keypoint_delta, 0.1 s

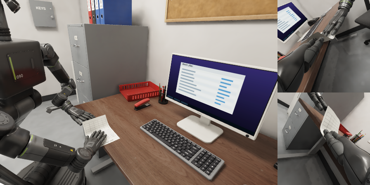R -230 612 610, 3 90 43, 5 -44 90, 31, tips 56 104 74, 27 144 96, 4 154 101, -18 145 97, -40 123 86. L -344 567 756, 30 95 -12, -88 32 34, 30, tips 56 -104 75, 27 -143 96, 4 -153 102, -17 -144 97, -40 -123 85. Camera 1285, 1 39 92, 100 -2 0

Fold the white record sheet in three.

R500504502498495507497510480t500500501i499497503m500493507r501496504l500500499 L521491494493502504502500501t499500500i500499500m501500500r500500500l500501500
